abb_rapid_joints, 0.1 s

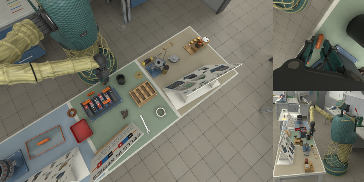R joints 124 32 54 127 101 70 -21, 561 -93 44, 4 -16 -99, 97 26 -1, 25. Torso joints 492. Base. Camera 1000 -151 960, -23 20 -95, 64 77 1
MoveAbsJ [123.9,32.2,54.2,127.4,101.5,70.0,-21.5], vmax, fine, tool0;
g_MoveTo 24.8;
Set_torso [491.7];
Set_base [0.0,0.0,0.0];

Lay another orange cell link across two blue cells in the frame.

MoveAbsJ [122.6,31.6,53.2,127.3,99.6,68.8,-20.6], vmax, fine, tool0;
